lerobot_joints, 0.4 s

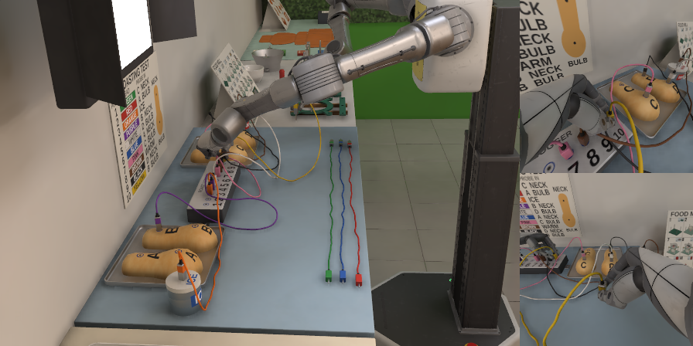R joints 70 67 -114 139 -9 -61 156, 500 -122 153, 16 55 -82, 96 -27 0, 1, tips 17 38 134, 17 62 135, 7 49 68, -12 47 60. L joints 69 50 -89 83 113 -15 14, 722 123 77, -19 -54 -82, -93 37 -4, 2, tips 16 -37 134, 17 -61 136, 7 -49 67, -11 -47 60. Torso joints 807. Base. Camera 373 1857 801, 12 -90 -41, -99 -11 -5
{"right_j1.pos": 70.2, "right_j2.pos": 66.5, "right_j3.pos": -113.5, "right_j4.pos": 139.0, "right_j5.pos": -8.6, "right_j6.pos": -61.2, "right_j7.pos": 156.4, "right_grip.pos": 1, "right_thumb_x.pos": 16.5, "right_thumb_y.pos": 37.9, "right_thumb_z.pos": 133.7, "right_index_x.pos": 17.4, "right_index_y.pos": 62.0, "right_index_z.pos": 135.5, "right_middle_x.pos": 7.2, "right_middle_y.pos": 49.0, "right_middle_z.pos": 67.6, "right_ring_x.pos": -11.5, "right_ring_y.pos": 47.0, "right_ring_z.pos": 59.9, "left_j1.pos": 69.0, "left_j2.pos": 49.6, "left_j3.pos": -89.2, "left_j4.pos": 83.3, "left_j5.pos": 113.0, "left_j6.pos": -15.4, "left_j7.pos": 14.4, "left_grip.pos": 1, "left_thumb_x.pos": 16.3, "left_thumb_y.pos": -37.2, "left_thumb_z.pos": 134.2, "left_index_x.pos": 17.0, "left_index_y.pos": -61.2, "left_index_z.pos": 136.0, "left_middle_x.pos": 6.8, "left_middle_y.pos": -48.6, "left_middle_z.pos": 67.1, "left_ring_x.pos": -10.7, "left_ring_y.pos": -47.1, "left_ring_z.pos": 59.9, "t1.pos": 806.7, "forward.pos": 0.0, "left.pos": 0.0, "turn_left.pos": 0.0}

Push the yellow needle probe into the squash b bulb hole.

{"right_j1.pos": 70.3, "right_j2.pos": 66.4, "right_j3.pos": -113.4, "right_j4.pos": 138.6, "right_j5.pos": -8.4, "right_j6.pos": -60.9, "right_j7.pos": 156.5, "right_grip.pos": 0, "right_thumb_x.pos": 18.2, "right_thumb_y.pos": 58.7, "right_thumb_z.pos": 125.3, "right_index_x.pos": 20.9, "right_index_y.pos": 40.1, "right_index_z.pos": 126.4, "right_middle_x.pos": 7.1, "right_middle_y.pos": 48.2, "right_middle_z.pos": 67.7, "right_ring_x.pos": -11.6, "right_ring_y.pos": 47.1, "right_ring_z.pos": 60.0, "left_j1.pos": 66.8, "left_j2.pos": 48.2, "left_j3.pos": -87.2, "left_j4.pos": 81.3, "left_j5.pos": 111.7, "left_j6.pos": -16.7, "left_j7.pos": 13.7, "left_grip.pos": 0, "left_thumb_x.pos": 20.4, "left_thumb_y.pos": -68.5, "left_thumb_z.pos": 121.1, "left_index_x.pos": 24.1, "left_index_y.pos": -28.1, "left_index_z.pos": 119.2, "left_middle_x.pos": 6.8, "left_middle_y.pos": -48.6, "left_middle_z.pos": 68.0, "left_ring_x.pos": -10.6, "left_ring_y.pos": -47.1, "left_ring_z.pos": 59.9, "t1.pos": 807.3, "forward.pos": 0.0, "left.pos": 0.0, "turn_left.pos": 0.0}
